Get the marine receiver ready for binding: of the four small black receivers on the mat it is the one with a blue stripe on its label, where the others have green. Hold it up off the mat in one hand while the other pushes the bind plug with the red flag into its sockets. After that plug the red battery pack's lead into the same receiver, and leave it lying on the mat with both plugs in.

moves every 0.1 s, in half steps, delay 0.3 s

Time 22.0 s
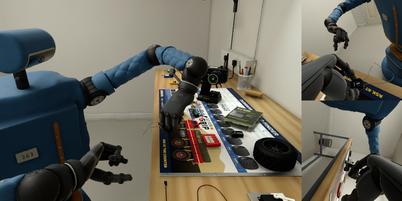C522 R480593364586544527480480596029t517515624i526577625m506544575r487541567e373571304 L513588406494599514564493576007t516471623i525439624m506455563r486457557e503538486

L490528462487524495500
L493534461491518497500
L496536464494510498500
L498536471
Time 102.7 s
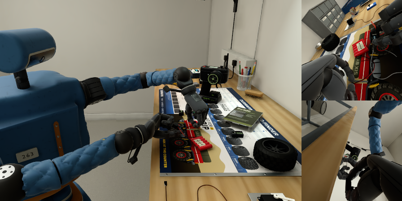C522 R522595417599516502502476597010t512528623i525565625m506545563r486542557e413587345 L542605441501600500444500583000t517464608i525446609m506456564r487458557e487577523

hold
hold
R498498499497504497500 L494476493497506509500
R499500497496508494500 L490454486493512519500
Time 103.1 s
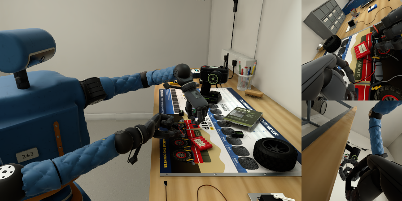C522 R522595417599516502502476597010t512528623i525565625m506545563r486542557e413587345 L542602441501600500444500583000t517464608i525446609m506455564r486458556e487577523

R498500495495508492500 L489454483494514523500
R498502493495508492500 L487466483493516525500
R500502494494508493500 L489474479492516527500
R500500496494510493500 L487476476491516529500
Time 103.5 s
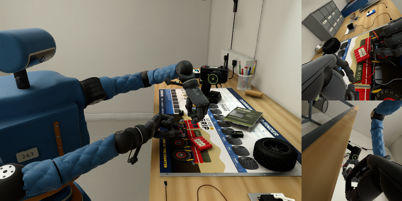C522 R522595416599514499505478597010t512528623i525565625m506545563r486542557e413587346 L541598440493600498448498585000t517464608i525446609m506455564r486458556e490575521

R500500496494510493500 L486480475491516529500
R500502496495508492500 L484482473491516529500
R500502496495508492500e502510507 L483484472492516527500
R500500494494508493500 L484488473491514524500
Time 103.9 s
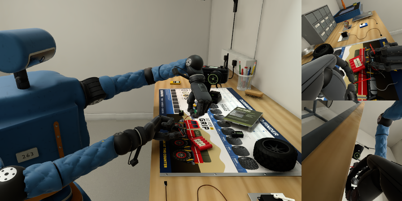C522 R523596415599508492510482598010t512528623i525565625m506545563r486542557e413589346 L539592435473596495459494591000t517464608i525446609m506455564r486458556e495569515

L489492483494510515500
R496498500 L493496495498504506500
hold
hold
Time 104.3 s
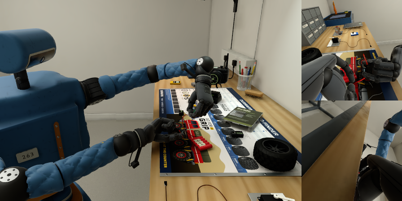C522 R524597413599502485515485598010t512528623i525565625m506545563r486542557e414590347 L535589429453588493472492596000t517464608i525446609m506455564r486458556e500565508

R493490506511494504500 L498494495506494513500
R491484512524488509500 L499492491510490525500
R493484512527484512500 L497492490512490530500
R493484512527484512500 L496492492512490530500
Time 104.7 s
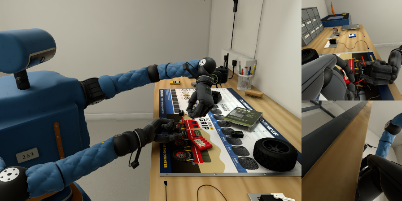C522 R523597413599502485515486598010t512528623i525565625m506545563r486542557e414590347 L534588429450587493474493596000t517464608i525446609m506455564r486458556e500564507

R491484514527484512500 L495494492512490530500
R490488515527484512500 L493496491512490530500
R492488516527484512500 L490498492510490529500
R493490514528484510500e499514515 L488500493510488531500e510506478
